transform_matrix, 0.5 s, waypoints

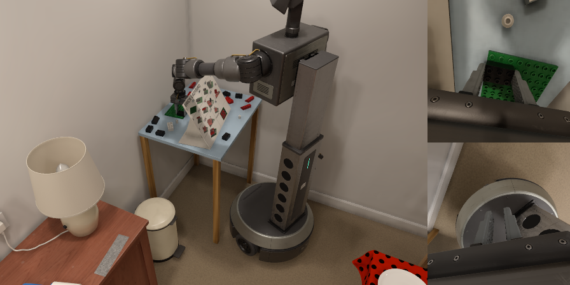R -71 -235 450, -16 0 -99, -89 43 15, 20. L 610 240 826, 0 0 -100, 90 44 0, 46. Base. Camera -820 1314 2042, 56 -53 -63, -69 -73 0
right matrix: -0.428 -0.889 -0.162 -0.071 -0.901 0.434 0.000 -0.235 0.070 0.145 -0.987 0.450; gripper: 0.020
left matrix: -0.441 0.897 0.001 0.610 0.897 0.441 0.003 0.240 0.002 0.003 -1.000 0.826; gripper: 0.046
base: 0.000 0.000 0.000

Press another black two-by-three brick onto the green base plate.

right matrix: -0.426 -0.889 -0.166 -0.070 -0.902 0.432 -0.001 -0.235 0.073 0.149 -0.986 0.451
left matrix: -0.445 0.896 -0.001 0.610 0.896 0.445 0.004 0.240 0.004 0.000 -1.000 0.836; gripper: 0.056
